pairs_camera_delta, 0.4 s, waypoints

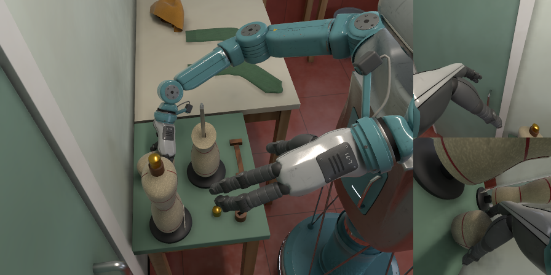R -149 78 1111, -45 66 60, 27 75 -61, 96, tips 15 -12 123, 23 104 125, 7 106 126. L 56 41 487, -61 13 78, 66 -45 60, 96, tips 15 12 123, 21 -106 124, 4 -106 125. Base. Camera 967, -4 -62 -78

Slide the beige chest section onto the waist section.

R: position x=-1 y=+1 z=+1 thumb thumb_x=+0 thumb_y=+3 thumb_z=+2 index index_x=+0 index_y=-4 index_z=+1 middle middle_x=+0 middle_y=-4 middle_z=+0 | L: position x=+0 y=+0 z=+0 | base forward=+0 left=+0 turn_left=+0.0
